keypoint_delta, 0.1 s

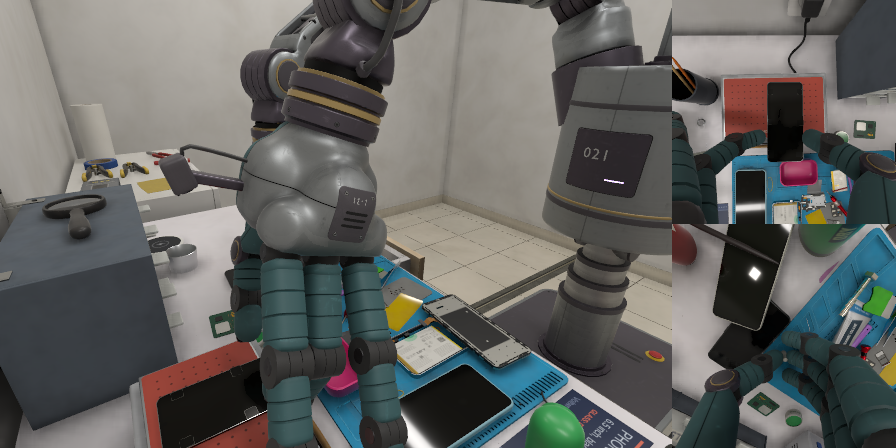R -100 352 599, 0 100 0, 95 0 -32, 3, tips 0 -16 231, 37 8 232, 0 16 235, -37 8 232. L -81 266 281, -31 94 -13, -49 -4 87, 59, tips 0 45 219, 37 -162 208, 0 -43 221, -37 -164 207. Camera 1135, -1 39 92, 100 2 0

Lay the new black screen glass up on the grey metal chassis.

R500500499504501499496501502t500506498i500500500m500490496r500500500 L499519501497499504500499496t500500500i500498498m500500500r500500500
